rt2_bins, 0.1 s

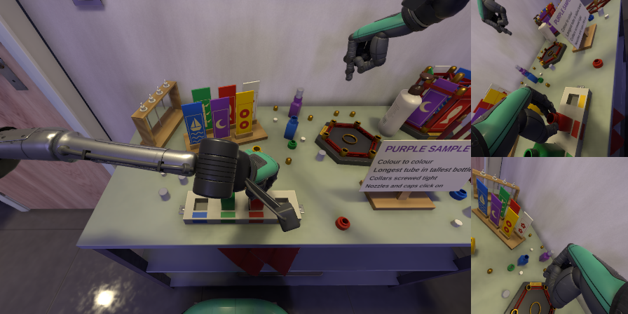R 602 -284 1063, 0 0 -100, 87 49 0, 0, tips 21 44 80, 17 48 125, 6 43 74, -10 40 66, -22 39 60. L 377 -53 901, 9 2 -100, -75 66 -5, 15, tips 15 -30 124, 24 -60 125, 6 -59 125, -10 -43 56, -22 -42 51. Base. Head 0 40. Camera 145 0 1279, 66 0 -75, 0 -100 0

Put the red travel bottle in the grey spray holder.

0 128 128 128 128 128 128 255 128 128 128 128 128 128 128 128 128 128 128 128 128 128 128 128 128 126 128 128 128 254 128 128 128 128 128 128 128 128 128 128 128 128 128 128 128 128 128 128 128 128
